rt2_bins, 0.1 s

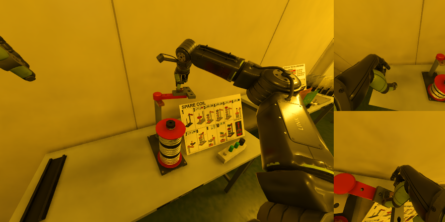R 616 -318 346, 0 0 -100, 92 -40 0, 24, tips 19 19 106, 17 72 108, 7 43 74, -10 40 66, -21 39 60. L 362 104 549, 22 -31 -93, -90 -42 -8, 29, tips 15 -16 125, 15 -77 125, 6 -43 74, -10 -41 66, -21 -39 60. Base. Head -23 34. Camera 106 -31 587, 76 -33 -56, -40 -92 0

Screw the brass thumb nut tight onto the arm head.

0 128 127 131 128 128 128 200 128 128 128 128 128 128 128 128 128 128 128 128 128 128 128 128 127 128 128 128 128 178 128 128 128 128 128 128 128 128 128 128 128 128 128 128 128 128 128 128 128 128
